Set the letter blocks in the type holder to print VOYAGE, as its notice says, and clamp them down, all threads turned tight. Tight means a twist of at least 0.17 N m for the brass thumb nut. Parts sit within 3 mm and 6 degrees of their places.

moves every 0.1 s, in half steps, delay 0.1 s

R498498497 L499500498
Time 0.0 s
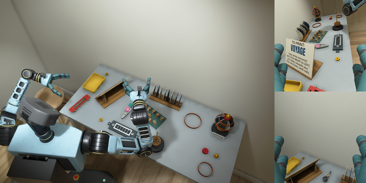C554 R496732433491509599599507508112t519434631i519566631m481566631r481434631e505803374 L381779467595525481474526407111t519566631i519434631m481434631r481566631e297802418

B500497498
B501489492
L500498497 B502478483
B503467474
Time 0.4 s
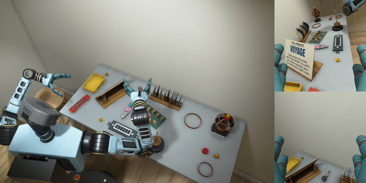C554 R498732431493509599600507507112t519434631i519566631m481566631r481434631e507803373 L384780467595525479473526407111t519566631i519434631m481434631r481566631e299802419

B504457467
B505449461
B505442457
R500500497 B504438453
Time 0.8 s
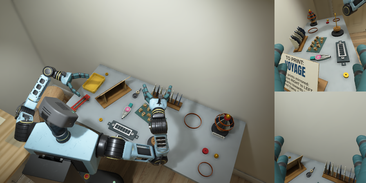C554 R526732420503509600600507497112t519434631i519566631m481566631r481434631e525803362 L416780467592525470464526410111t519566631i519434631m481434631r481566631e323802427

B504437451
B504437451
B505439454
B504443457
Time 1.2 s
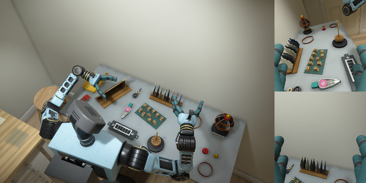C554 R562732398517509598598507483112t519434631i519566631m481566631r481434631e552803342 L459779460587525457451526417111t519566631i519434631m481434631r481566631e360802434

B504450461
B504458467
B503467475
B502477483
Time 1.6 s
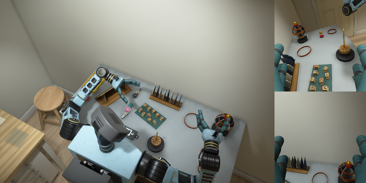C554 R586733378527509596596507472112t519434631i519566631m481566631r481434631e571803322 L491779451582525448442526422111t519566631i519434631m481434631r481566631e392802436

B501489491
hold
hold
hold
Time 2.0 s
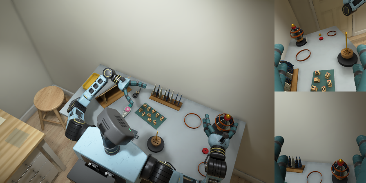C554 R591732374529509595595507470112t519434631i519566631m481566631r481434631e577803316 L497779449580525446441526424111t519566631i519434631m481434631r481566631e401802435

hold
hold
hold
hold
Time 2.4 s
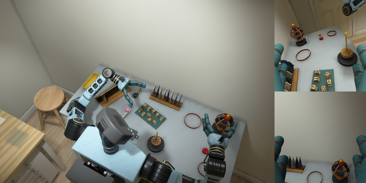C554 R591732374529509595595507470112t519434631i519566631m481566631r481434631e576803316 L497780449580525446441526424111t519566631i519434631m481434631r481566631e401802436

hold
E504500
E522499
E553497
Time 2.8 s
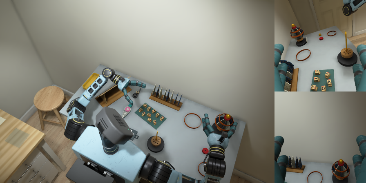C554 R590732374529509595595507470112t519434631i519566631m481566631r481434631e576803316 L497780449580525446441526424111t519566631i519434631m481434631r481566631e401802436

E588495
E617493
E632492
E630493
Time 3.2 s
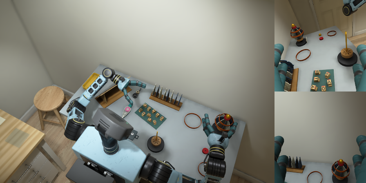C554 R590732374529509595595507470112t519434631i519566631m481566631r481434631e576803316 L497780449580525446441526424111t519566631i519434631m481434631r481566631e401802436

E611494
E578496
hold
hold
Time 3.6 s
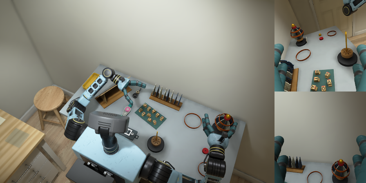C554 R590732374529509595595507470112t519434631i519566631m481566631r481434631e576803316 L497780449580525446441526424111t519566631i519434631m481434631r481566631e401802436

hold
hold
hold
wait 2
L506512501500490502500t500488500i500512500m500512500r500488500
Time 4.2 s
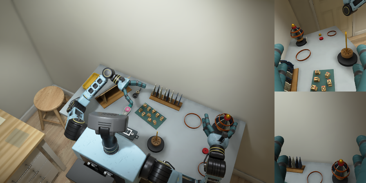C554 R590732374529509595595507470112t519434631i519566631m481566631r481434631e576803316 L497780449580525446441526424111t519566631i519434631m481434631r481566631e401802436

L514528502499478506500
L525548503498460512500t500489500i500511500m500511500r500489500
L530560500496444517500t500489499i500511499m500511499r500489499
L534566495495432521500t500489500i500511500m500511500r500489500
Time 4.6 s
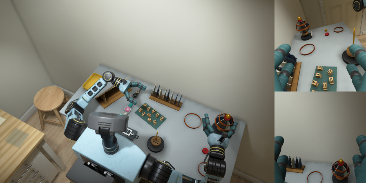C554 R590732374529509595595507470112t519434631i519566631m481566631r481434631e576803316 L500785450587529459452522415091t519553631i519446631m481446631r481554631e398803434

L535568491493426521500t500489500i500511500m500511500r500489500
L535566487491422521500t500488500i500512500m500512500r500488500
L534564483490422518500t500488500i500511500m500511500r500489500e499524478
L531562479488422516500t500488500i500511500m500512500r500489500e534552469
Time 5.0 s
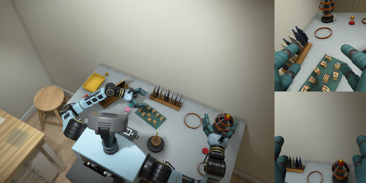C554 R590732374529509595595507470112t519434631i519566631m481566631r481434631e576803316 L507798450591541498491514401062t519538631i519459631m481459631r481541631e389804429

L531562477486420514500t500495500i500512500m500512500r500488500
L531564476484418512500t500495500i500505500m500505500r500495500
L531566474483418510500i500505500m500505500r500495500
L528570470481422511500t500495499i500506499m500506499r500494499
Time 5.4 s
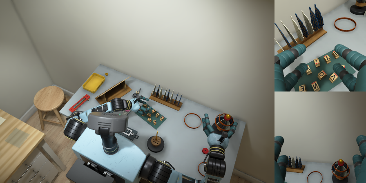C554 R590732374529509595595507470112t519434631i519566631m481566631r481434631e576803316 L513810447580550534536506407043t519529631i519470631m481470631r481530631e398815422

L526572466483428508500t500489497i500517496m500517496r500483496
L520566467487444506500t500496499i500506499m500506499r500494499e576538437
L512556470492460503500t500503501i500497501m500497501r500503501e548522455
L505536481
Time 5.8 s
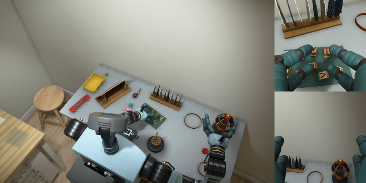C554 R591733374529509595595507470112t519434631i519566631m481566631r481434631e576803316 L517822443559557557569501428026t519522630i519480630m481480630r481520630e415826409

L499518492498490500500
L498504498
Li500499500r500501500
hold
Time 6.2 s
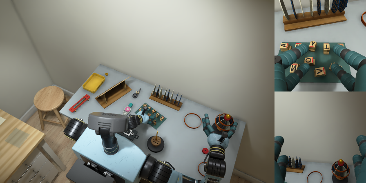C554 R591732374529509595595507470112t519434631i519566631m481566631r481434631e576803316 L517826441555558560574500433037t519527631i519473631m481474631r481527631e418827406

hold
hold
hold
L496498499
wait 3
L498512500t500495500i500505500m500505500r500495500
L498526500t500494499i500510498m500510498r500490498
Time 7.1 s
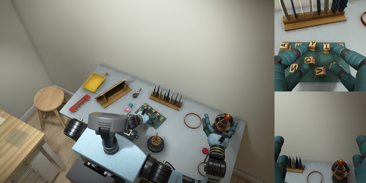C554 R591732374529509595595507470112t519434631i519566631m481566631r481434631e576803316 L517826441555558560574500433037t519527631i519473631m481473631r481527631e418827406

L498538500t500496500i500504500m500504500r500496500
L498544500t500491498i500513496m500513496r500487496
L498542500t500500501i500499501m500498501r500501501
L498538498i500497501m500497501r500503501
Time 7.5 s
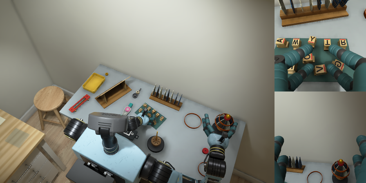C554 R591732374529509595595507470112t519434631i519566631m481566631r481434631e576803316 L517832441555558560574500433019t519519630i519483630m481483630r481517630e416828405

L498524498t500504501
L498512498
hold
hold
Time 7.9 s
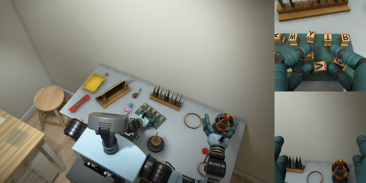C554 R591732374529509595595507470112t519434631i519566631m481566631r481434631e576803316 L517837441555558560574500433027t519522631i519478631m481479631r481522631e414828403

hold
Lt500495500i500505500m500505500r500495500
hold
Lt500495500i500505500m500506500r500495500
Lt500495500i500505500m500506500r500495500
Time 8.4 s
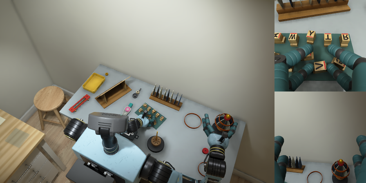C554 R591732374529509595595507470112t519434631i519566631m481566631r481434631e576803316 L517837441555558560574500433020t519518631i519482631m481482631r481518631e414828403

Lt500495500i500505500m500503500r500497500
Lt500495500i500505500m500500499r500500499
Lt500494500i500505500m500500499r500500499
Lt500495500i500505500
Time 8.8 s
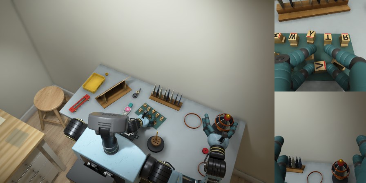C554 R591732374529509595595507470112t519434631i519566631m481566631r481434631e576803316 L517837441555558560574500433009t519512631i519487631m481483632r481518631e414828403

Lt500494500i500505500
Lt500495500i500505500
Lt500498500
Lt500496497i500508496m500509497r500491497
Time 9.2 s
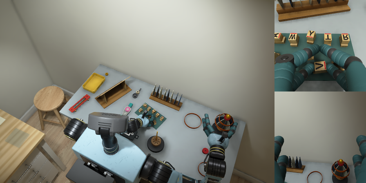C554 R591732374529509595595507470112t519434631i519566631m481566631r481434631e576803316 L517837441555558560574500433000t519506632i519492632m481483631r481518631e414828403

L496496501t500489493i500518490m500520492r500481492
L496480501t500487493i500519489m500522491r500479491
L496464499500502500500t500494497i500509495m500511496r500490496e510496515
L498454498500506500500t500500499i500501499m500503499r500497499e507492521
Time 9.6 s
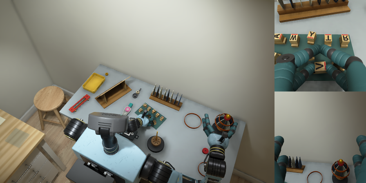C554 R591732374529509595595507470112t519434631i519566631m481566631r481434631e576803316 L517835441555558560574500433000t519505630i519494630m481485631r481516630e415828403

L496456499500514500500t500501500i500501499
L490464497500530500500
L481472495500548500500t500499500
L470478490500564500500
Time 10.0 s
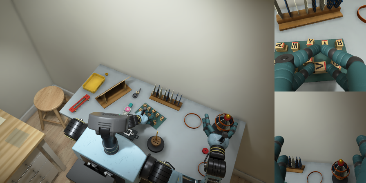C554 R591733374529509595595507470112t519434631i519566631m481566631r481434631e576803316 L517828441561559553566500425000t519507630i519493630m481484631r481517630e414826407

L464480487500574498500
L455482480500578498500
L448484477498580498500t500498499
L439486470498580500500
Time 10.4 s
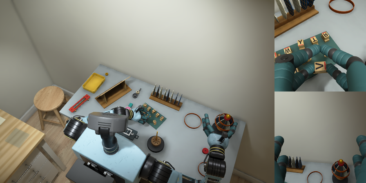C554 R590732374529509595595507470112t519434631i519566631m481566631r481434631e576804316 L511825437578559523527501404000t519507630i519493630m481484631r481517630e398818417

L433488465498580500500
L421492456500580498500i500503499
L412498448498578498500
L406506436498570498500t500498500
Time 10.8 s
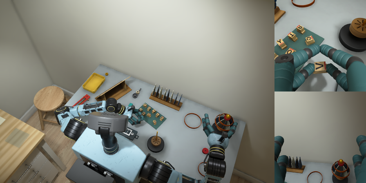C554 R590732374529509595595507470112t519434631i519566631m481566631r481434631e576804316 L499824430579559484480501402000t519506630i519493630m481484631r481517630e382802425

L410514432498560498500
L429522441498542498500
L450528459498524500500t500498499
L473524478498512500500
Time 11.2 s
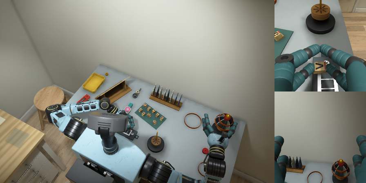C554 R590732374529509595595507470112t519434631i519566631m481566631r481434631e576804316 L485826419570558459450500414000t519506631i519493630m481484631r481517630e372793423

hold
hold
hold
hold
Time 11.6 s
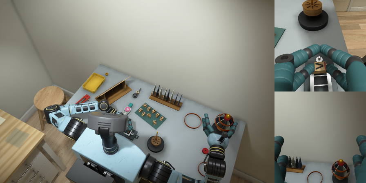C554 R590732374529509595595507470112t519434631i519566631m481566631r481434631e576803316 L482828417569558456447500415000t519506630i519493630m481484631r481517630e370792422

hold
L500502498
L502504498
L502506498
L500508498
L498510498
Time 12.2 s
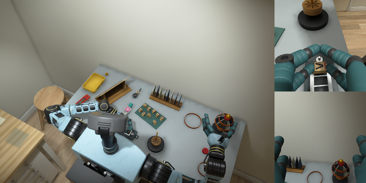C554 R590732374529509595595507470112t519434631i519566631m481566631r481434631e576803316 L483829417569558456447500415000t519506630i519493630m481484631r481517630e371793422

L498512498
L498512498
L500512498
L500512498
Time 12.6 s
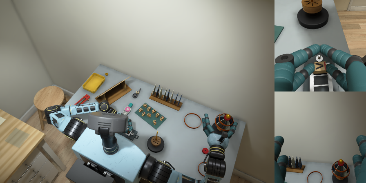C554 R590732374529509595595507470112t519434631i519566631m481566631r481434631e576803316 L483831417569558456447500415000t519506630i519493630m481484631r481517630e371794421

L498512498
L498512500
L498512500
L498512500
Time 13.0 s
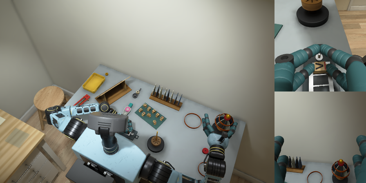C554 R590732374529509595595507470112t519434631i519566631m481566631r481434631e576803316 L483833417569558456447500415000t519506630i519493630m481484631r481517630e371795421

L498510498
L498506498
hold
hold
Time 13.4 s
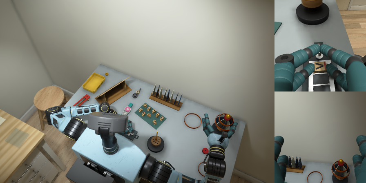C554 R590732374529509595595507470112t519434631i519566631m481566631r481434631e576803316 L483835417569558456447500415000t519506630i519493630m481484631r481517630e371795421

hold
Lt500503500i500499499m500502499r500498499
Lt500510501i500491501m500497500r500502501
Lt500515501i500486501m500495500r500505501
Li500487501m500494500
Lt500507500m500496500r500504500
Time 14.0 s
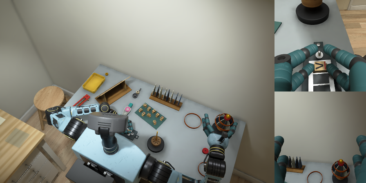C554 R590732374529509595595507470112t519434631i519566631m481566631r481434631e576804316 L482836417569558456447500415012t519515631i519486631m481482631r481519631e371795421

Lr500502500
hold
L500496498
L500480498
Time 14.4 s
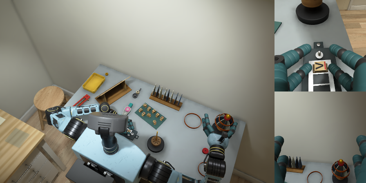C554 R590732374529509595595507470112t519434631i519566631m481566631r481434631e576803316 L482835417569558456447500415027t519522631i519478631m481478631r481522631e371795421

L500462500
L505452507502496500500
L515452520502490502500
L536456541502474502500
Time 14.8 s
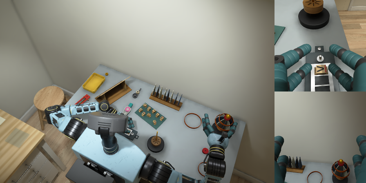C554 R590732374529509595595507470112t519434631i519566631m481566631r481434631e576803316 L483829418569558458448500415027t519522631i519478631m481478631r481522631e371794422

L555464563503458504500
L569474575503440506500
L575482576503428508500
L574486570503422508500
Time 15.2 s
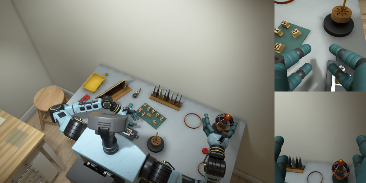C554 R590732374529509595595507470112t519434631i519566631m481566631r481434631e576803316 L493824429575562477472500404027t519522631i519478631m481478631r481522631e376796425

L572490565503420506500
L569496561501418506500
L567500559501418506500
L564506556499422506500
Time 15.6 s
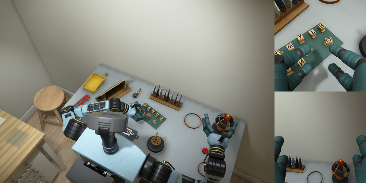C554 R590732374529509595595507470112t519434631i519566631m481566631r481434631e576803316 L506823441574565514518500402027t519522631i519478631m481478631r481522631e389805427

L561512548499430506500
L549520534501444504500
L535526521500462502500
L517522510502480502500
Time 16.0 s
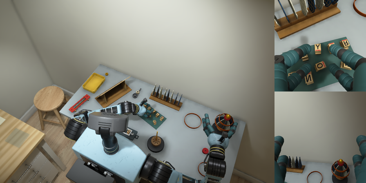C554 R591733374529509595595507470112t519434631i519566631m481566631r481434631e576803316 L516826450562568540554500416028t519522631i519478631m481478631r481522631e409815426

hold
hold
L498500498500498500500
hold
